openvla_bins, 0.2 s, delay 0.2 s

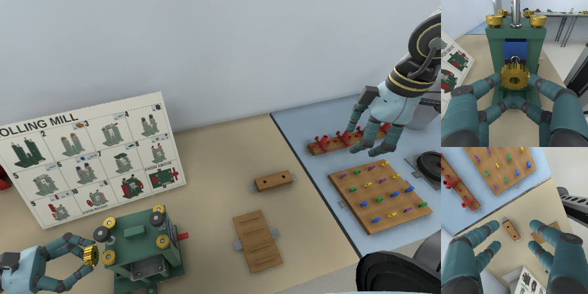R 304 -17 467, 0 62 78, -24 76 -60, 43, tips 18 -30 131, 19 30 131, -19 30 131, -19 -30 131. L -291 247 477, 90 0 43, 28 75 -60, 33, tips 18 25 130, 19 -25 131, -19 -6 126, -19 4 126. Base. Camera 1485, 0 -62 -78

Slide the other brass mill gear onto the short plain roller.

128 128 128 128 128 128 100 128 128 128 128 128 128 128 128 128 128 128 128 132 128 129 129 130 124 42 128 128 128 128 128 128 128 128 128 128 128 128 128 128 128
